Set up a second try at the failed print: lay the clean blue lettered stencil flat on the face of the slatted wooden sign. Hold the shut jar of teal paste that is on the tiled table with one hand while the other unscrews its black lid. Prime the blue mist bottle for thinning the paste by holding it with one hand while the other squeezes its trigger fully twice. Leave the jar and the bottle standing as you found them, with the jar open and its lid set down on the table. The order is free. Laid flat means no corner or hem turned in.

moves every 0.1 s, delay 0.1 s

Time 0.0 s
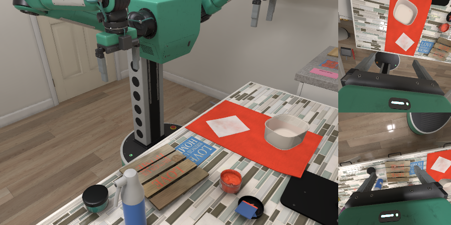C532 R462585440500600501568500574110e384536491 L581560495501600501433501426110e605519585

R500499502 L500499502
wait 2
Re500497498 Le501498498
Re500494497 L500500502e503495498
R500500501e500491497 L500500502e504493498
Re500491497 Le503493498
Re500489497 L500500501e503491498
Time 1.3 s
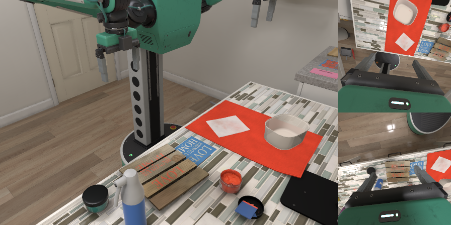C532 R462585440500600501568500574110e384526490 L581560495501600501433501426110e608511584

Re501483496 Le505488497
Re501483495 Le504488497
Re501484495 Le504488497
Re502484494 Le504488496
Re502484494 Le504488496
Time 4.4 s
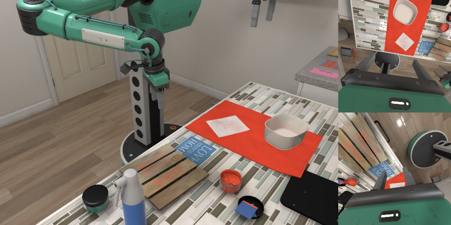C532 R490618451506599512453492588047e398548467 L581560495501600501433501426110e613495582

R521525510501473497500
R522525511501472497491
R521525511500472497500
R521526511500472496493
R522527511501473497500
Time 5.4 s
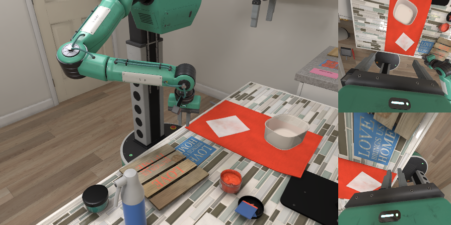C532 R513647462501598520401498514018e421582464 L581560495501600501433501426110e613495582

R515518507500492499500
R509511505500495499500
R504504503
R501500502499499500500
hold
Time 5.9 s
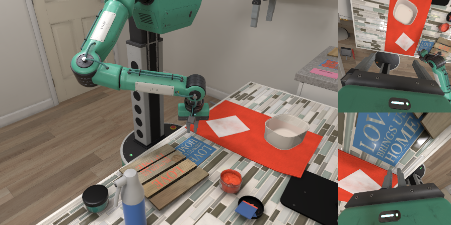C532 R520657465500598521400500499015e429589465 L581560495501600501433501426110e613495582

R500499501500500500500
hold
R500503502
R500507504500500499500
R500508504
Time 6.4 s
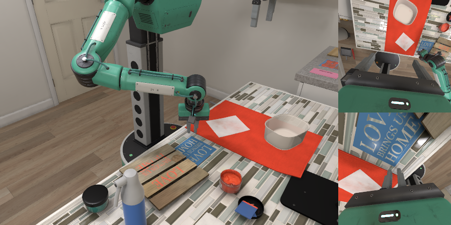C532 R520657465499598521400500499015e429590466 L581560495501600501433501426110e613495582

R500505502
hold
R499500501
hold
hold
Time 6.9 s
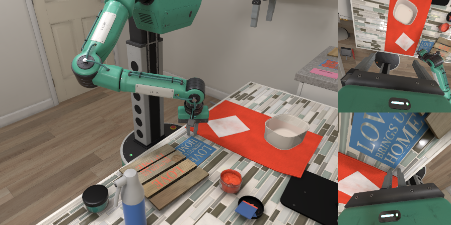C532 R520660465500598521400500499015e429591466 L581560495501600501433501426110e613495582

hold
hold
R500498502
hold
R500498502
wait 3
R500500501
R500502502
R500503502
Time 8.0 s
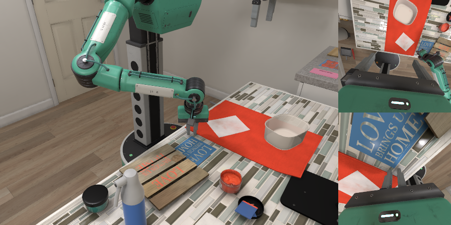C532 R520660466500598521400501499015e429590466 L581560495501600501433501426110e613495582

R500503502
R500503502
R500504503
R500504503
hold
